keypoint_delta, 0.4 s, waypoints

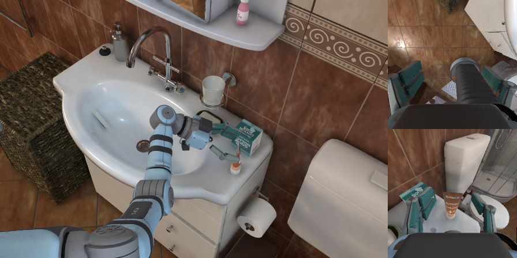R 143 942 696, 90 43 -8, -7 -5 -100, 84. L -601 911 714, 0 100 0, 99 0 11, 120. Camera 1069, 2 78 63, 100 -2 0

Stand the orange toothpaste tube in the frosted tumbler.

R512503498499502502500503502 L499500500
